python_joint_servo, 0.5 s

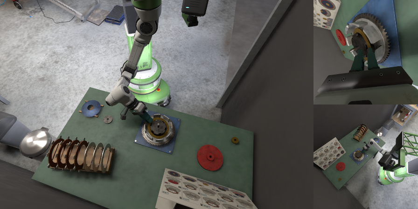R joints 109 20 -79 114 -117 93 35, 718 -92 85, 50 51 -70, -49 -50 -72, 16. Torso joints 455. Base. Camera 1136 -158 970, -49 13 -86, 24 97 1
arm.servo_j([1.898, 0.342, -1.374, 1.991, -2.047, 1.629, 0.603])
arm.gripper.move(0.016)
torso.move(0.455)
base.move(0.000, 0.000, 0.000)

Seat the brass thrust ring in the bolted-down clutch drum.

arm.servo_j([1.896, 0.331, -1.390, 1.980, -2.074, 1.616, 0.603])
